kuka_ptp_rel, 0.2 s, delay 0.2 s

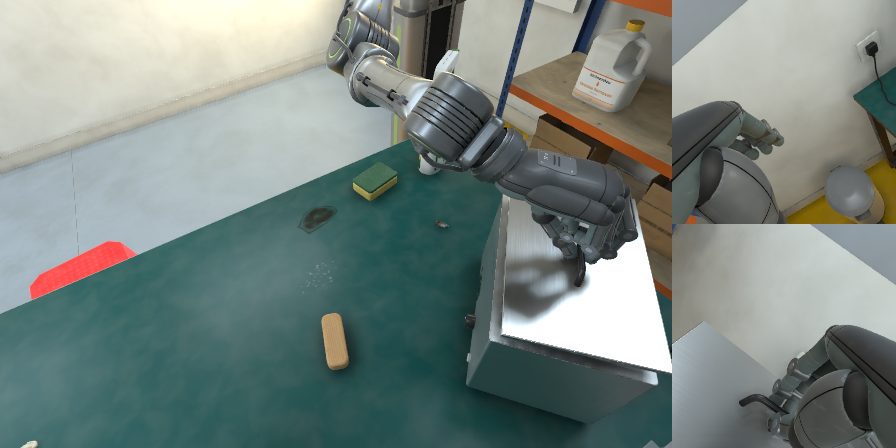R joints 39 45 59 83 -62 -58, 813 -499 230, 36 16 -92, 70 60 38, 2, tips 18 46 148, 28 64 149, 8 66 149, -12 52 66, -26 50 61. L joints 67 -11 88 -13 -115 19, 732 -24 416, 0 0 -100, -100 0 0, 114, tips 18 13 147, 25 -124 148, 5 -124 149, -15 -125 145, -33 -123 122. Torso joints 764. Camera 935 -880 629, -61 26 -75, 48 87 -9

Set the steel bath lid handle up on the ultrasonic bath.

R: PTP_REL {A1 -0.01, A2 -0.25, A3 0.06, A4 -1.14, A5 -0.19, A6 0.07}
R: GRIP(0.0)
